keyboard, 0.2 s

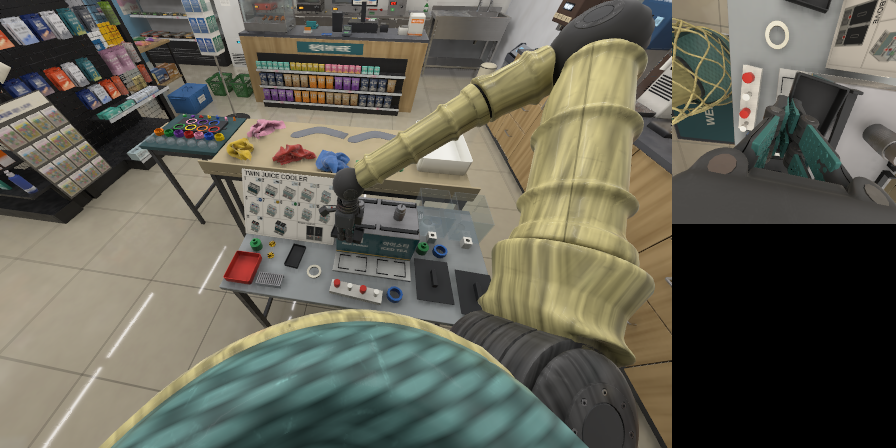R 33 621 458, -1 100 0, 31 1 95, 2. Base. Head -21 50. Camera 851, 0 77 64, 100 0 0

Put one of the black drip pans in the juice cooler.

> d6 f23 s14 q6 x2
